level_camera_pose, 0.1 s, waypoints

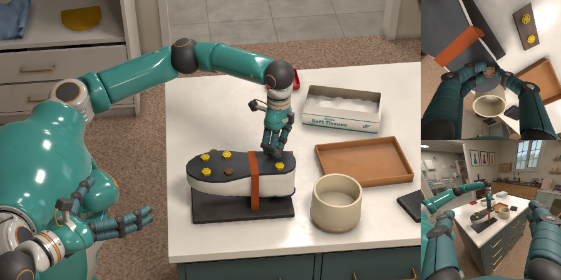R -212 914 918, 64 7 77, 77 -1 -64, 126, tips 0 -75 146, 12 74 147, -12 74 147. L 126 1202 1377, 0 100 0, 57 0 82, 14, tips 0 15 146, 12 -16 147, -12 -16 146. Base. Camera 1364, -3 65 76, 100 4 0
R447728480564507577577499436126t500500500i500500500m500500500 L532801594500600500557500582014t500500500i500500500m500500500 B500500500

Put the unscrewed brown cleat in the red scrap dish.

R447728480563507577578499437126 L531800594500600500510500600001t500490496i500507498m500507498 B500501500
